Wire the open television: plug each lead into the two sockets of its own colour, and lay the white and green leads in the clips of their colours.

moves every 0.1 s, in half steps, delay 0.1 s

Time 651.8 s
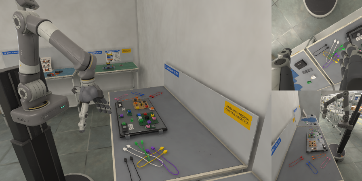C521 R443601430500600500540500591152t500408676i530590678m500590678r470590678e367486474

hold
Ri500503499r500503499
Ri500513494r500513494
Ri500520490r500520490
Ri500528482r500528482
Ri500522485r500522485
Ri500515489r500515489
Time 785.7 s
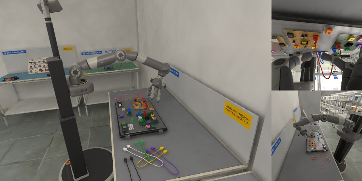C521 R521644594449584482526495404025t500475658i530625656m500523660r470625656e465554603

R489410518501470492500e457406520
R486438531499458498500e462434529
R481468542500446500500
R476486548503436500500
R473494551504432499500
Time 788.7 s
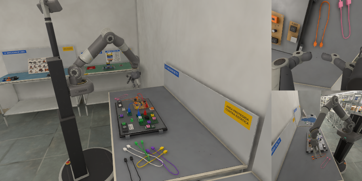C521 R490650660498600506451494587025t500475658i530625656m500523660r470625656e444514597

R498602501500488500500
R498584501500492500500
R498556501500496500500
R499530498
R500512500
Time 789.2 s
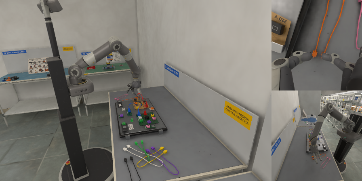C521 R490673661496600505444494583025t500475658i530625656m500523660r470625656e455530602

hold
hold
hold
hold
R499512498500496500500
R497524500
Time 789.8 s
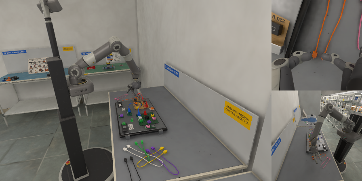C521 R490674661496600505444494582025t500475657i530625656m500523660r470625656e456531602

R498530501500498500500
R498528501
R498524501
R499520498
R499512498
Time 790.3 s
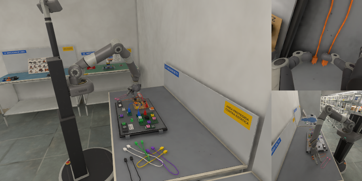C521 R490681661496600505442494581025t500475658i530625656m500523660r470625656e458536604

R500502500
Rt500499501
hold
Rt500503501m500496500
Rt500504501m500495500
Rm500495500
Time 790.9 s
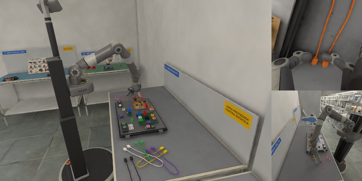C521 R490682661496600505442494582023t500476657i530625656m500522660r470625656e458537605

Rt500503501m500495500
Rt500503501m500495500
Rm500495500
Rt500503500m500495500
Rt500504500m500495500
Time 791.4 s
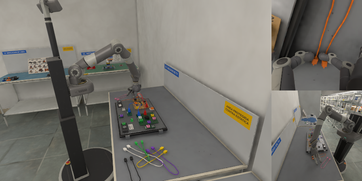C521 R490682661496600505442494581011t500481658i530625656m500515660r470625656e458536605

Rt500504500m500495500
Rt500504500m500495500
Rt500504500m500495500
Rt500504500m500495500
Rt500504500m500495500
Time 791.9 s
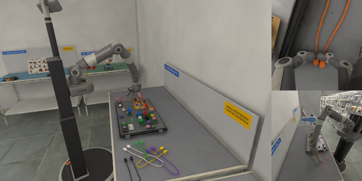C521 R490682661496600505442494581000t500485658i530625656m500508660r470625656e458537605

Rt500504500m500494499
Rt500505500m500499499
Rt500502499i500499501m500496498r500499501
Rt500504497i500495504m500492495r500495504
Rt500505496i500493506m500488493r500493506
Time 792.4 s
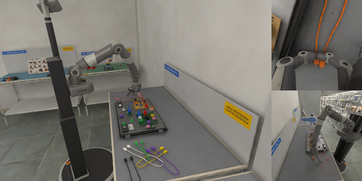C521 R490682661496600505442494581000t500487658i530625657m500508662r470625657e458536605

R498494501t500506496i500493506m500487492r500493506
R501482502i500492506m500488493r500492506
R510464510500498500500t500504498i500492506m500491495r500492506
R521448521500496500500t500502499i500492506m500494497r500492506
R539440538500492500500i500492505r500492505
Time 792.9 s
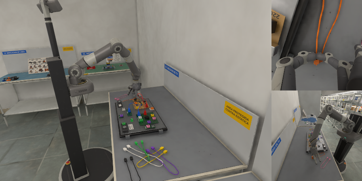C521 R491676662496600505441494581000t500488658i530613666m500507661r470613666e457534604

R557442555500490500500i500492505r500492505
R567468565500488500500t500503498m500493496r500493504
R569502568500488500500i500493504r500492505
R560534560500490500500r500494503
R548556547499492498500t500504498i500495503m500492495r500494503
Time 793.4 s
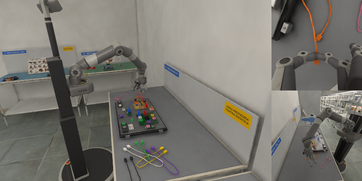C521 R508669678495600505434493574000t500487658i530603672m500507661r470602673e459540611

R532558529500494497500i500495502m500491495
R516550515502496499500t500505497i500496502m500490494r500496502
R506532505i500496501
R501518502t500504498i500497501m500491495r500497501
R500508500500500497500t500503499i500498501m500493496r500498501
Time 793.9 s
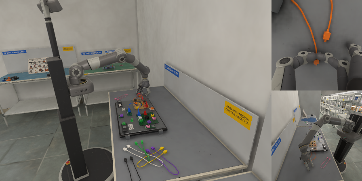C521 R514681684495600504430493571000t500487658i530597675m500506661r470597675e462557620

Rt500504498
Rm500491495
Rt500505497m500490494r500497501
Rt500506497i500497501m500489493
Rt500504497i500501500m500493494r500501499
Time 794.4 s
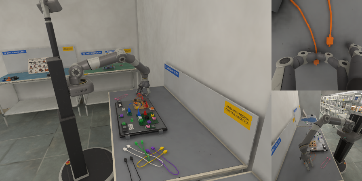C521 R514681684495600506430492571000t500487658i530598675m500506661r470597675e463557619

Rt500497499i500513493m500503497r500506497
Rt500489502i500517491m500514499r500516491
Rt500487502i500520486m500516500r500524485
Rt500489501i500517487m500515501r500522485
Rt500494499m500507500
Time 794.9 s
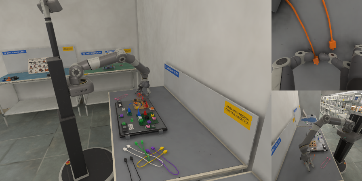C521 R514682684495600505430493571017t500478659i530616664m500519660r470616664e463558619

Ri500509492
Ri500504496
hold
Ri500503497
hold
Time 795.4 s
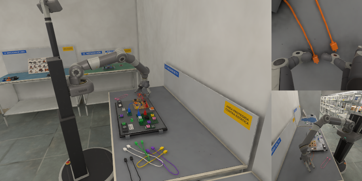C521 R514682684496600504430494572026t500474657i530621660m500523660r470623658e462557620

hold
R500486500t500501500
R500472500500504500500e499484488
R500466500500514500500
R502468499500526500500
R500474500500542500500
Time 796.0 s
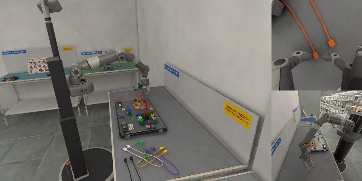C521 R514676684496600505436494577025t500475657i530623659m500523660r470623658e462554618

R500478500500554500500
R501482502500562500500
R501486502500568500500
R501488502500568500500
R500486500501568502500
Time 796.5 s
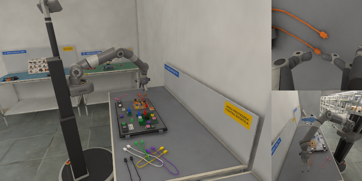C521 R514671684500600506488494599025t500475657i530623659m500523660r470623658e459547620

R500488500501568502500
R501488502500568500500
R500488503500566500500
R500486503500568500500
R500486500498568501500
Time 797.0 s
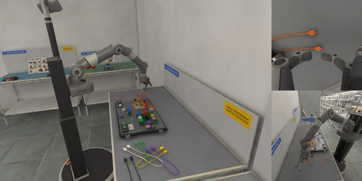C521 R514667685503600506551494586025t500475657i530623659m500523660r470624658e455541624

R501488502500568500500
R502492503500568500500e487492520
R504494505500568500500e489498521
R506498505500568500500
R504504505500568500500
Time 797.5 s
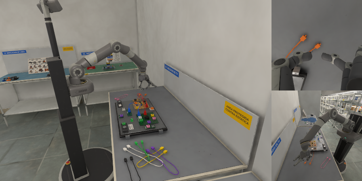C521 R515665686506600502593494535025t500475657i530623659m500523660r470624658e451538630

R502508503500566500500
R503510500500566500500
R503512500500568500500
R501514502500568500500
R500514503499566498500
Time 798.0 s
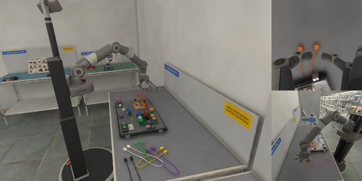C521 R516667686505600499595494470025t500475657i530623659m500523660r470624658e448540638

R501516502499562498500
R501518502500550500500
R500522500500536500500
R503518500500520500500
R498514501500508500500
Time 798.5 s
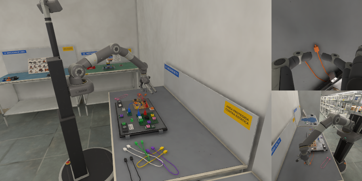C521 R516672686504600496571494430025t500475657i530623659m500523660r470624658e446545645

R500508500
hold
hold
hold
R500502497500486500500
R501508494500474500500
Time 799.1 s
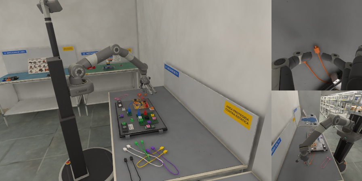C521 R516674687504600496570494429025t500475657i530623659m500523660r470624658e446547645

R501510494500470500500
R499510496500470500500
R501508494500470500500e512500483
R499510496500472500500
R502518496500484500500
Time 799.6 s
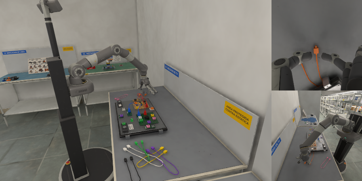C521 R516676685505600497587494451025t500475657i530623659m500523660r470624658e449547642

R500526500
R500526500
R500518500
R499510498
hold
